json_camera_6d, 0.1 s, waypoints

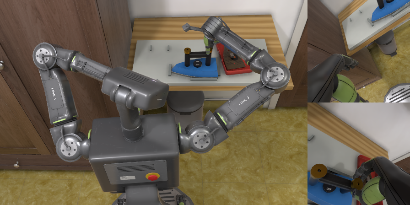R 242 -234 1374, 7 64 76, 25 -75 61, 19, tips 16 31 124, 25 64 125, 5 66 125, -10 42 56, -22 42 51. L -62 9 1228, 7 73 68, 4 68 -73, 96, tips 15 12 123, 21 -106 124, 4 -106 125, -13 -107 122, -28 -104 102. Base. Camera 1074, -7 -64 -77
{"right": {"position": [0.242, -0.234, 1.374], "rotation": [-0.965, -0.152, 0.213, 0.253, -0.751, 0.610], "gripper": 0.019, "thumb": [0.016, 0.031, 0.124], "index": [0.025, 0.064, 0.125], "middle": [0.005, 0.066, 0.125], "ring": [-0.010, 0.042, 0.056], "little": [-0.022, 0.042, 0.051]}, "left": {"position": [-0.062, 0.009, 1.228], "rotation": [0.997, -0.078, -0.023, 0.037, 0.682, -0.731], "gripper": 0.096, "thumb": [0.015, 0.012, 0.123], "index": [0.021, -0.106, 0.124], "middle": [0.004, -0.106, 0.125], "ring": [-0.013, -0.107, 0.122], "little": [-0.028, -0.104, 0.102]}, "base": [0.000, 0.000, 0.000]}

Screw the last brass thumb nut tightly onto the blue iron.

{"right": {"position": [0.240, -0.235, 1.375], "rotation": [-0.583, -0.594, 0.554, 0.810, -0.477, 0.341], "gripper": 0.005, "thumb": [0.019, 0.063, 0.110], "index": [0.022, 0.047, 0.119], "middle": [0.005, 0.047, 0.117], "ring": [-0.010, 0.042, 0.056], "little": [-0.022, 0.042, 0.051]}, "left": {"position": [-0.061, 0.010, 1.227], "rotation": [0.997, -0.078, -0.024, 0.036, 0.683, -0.730], "gripper": 0.096, "thumb": [0.015, 0.012, 0.123], "index": [0.021, -0.106, 0.124], "middle": [0.004, -0.106, 0.125], "ring": [-0.013, -0.107, 0.122], "little": [-0.028, -0.104, 0.102]}, "base": [0.000, 0.000, -0.001]}
